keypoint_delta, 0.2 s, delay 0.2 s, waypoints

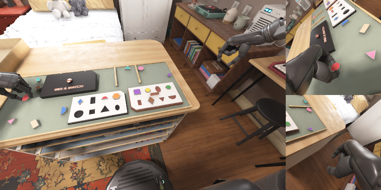R 372 275 406, 0 100 0, -61 0 79, 16, tips 15 25 124, 15 69 126, 6 43 74, -10 40 66, -21 39 60. L -499 394 274, 0 100 0, -94 0 -34, 11, tips 15 -28 124, 15 -64 125, 7 -44 71, -10 -40 63, -21 -39 56. Base. Camera 418, 3 80 60, 100 -3 0

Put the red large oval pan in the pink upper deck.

R500500499503500498496499505t500500500i500499500m500500500r500500500l500500500 L541460504508499503488500496t500493498i501507498m500500495r500500496l500500497 B500500500
